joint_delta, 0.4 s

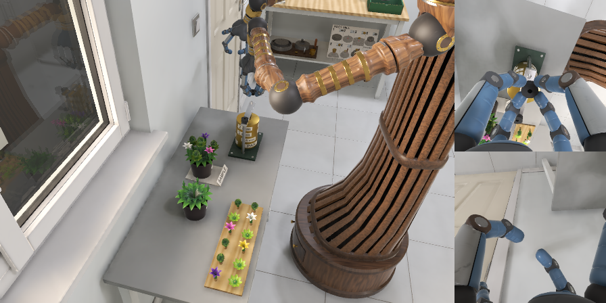R joints 72 76 -98 116 55 -79 17, 678 -399 278, 35 -9 -93, 82 52 26, 36, tips 0 -28 163, 146 0 157, 0 28 162, -146 0 158. L joints 15 64 -84 100 65 -100 130, 580 -100 251, 0 0 -100, -67 -74 0, 27, tips 0 23 178, 23 0 178, 0 -24 178, -22 0 177. Torso joints 458. Camera 617 1286 1098, 4 -75 -66, -100 -6 2

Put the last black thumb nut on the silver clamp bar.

R500500500500500500500500t500500500i499500500m500500500r500500500 L501497497500493505499485t500492496i490501495m500510495r510499495
